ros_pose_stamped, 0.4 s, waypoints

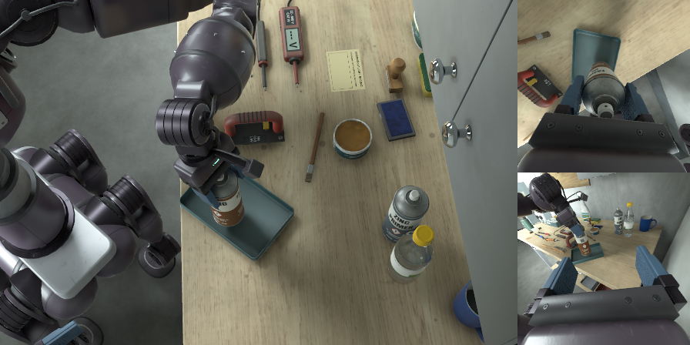R 567 -78 263, 19 98 -7, 98 -19 5, 94. L 499 265 181, 31 1 -95, 5 -100 0, 59. Camera 858 25 1175, -30 27 -91, 75 66 -5
right_pose: {position: {x: 0.5669, y: -0.0783, z: 0.2629}, orientation: {x: -0.554, y: -0.478, z: -0.536, w: 0.422}}
right_gripper: {position: 0.0940}
left_pose: {position: {x: 0.4990, y: 0.2649, z: 0.1811}, orientation: {x: -0.988, y: -0.023, z: -0.155, w: 0.003}}
left_gripper: {position: 0.0589}

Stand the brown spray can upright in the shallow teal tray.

right_pose: {position: {x: 0.5667, y: -0.0787, z: 0.2630}, orientation: {x: -0.554, y: -0.478, z: -0.536, w: 0.422}}
left_pose: {position: {x: 0.4984, y: 0.2655, z: 0.1618}, orientation: {x: -0.987, y: -0.023, z: -0.158, w: 0.000}}
left_gripper: {position: 0.0490}
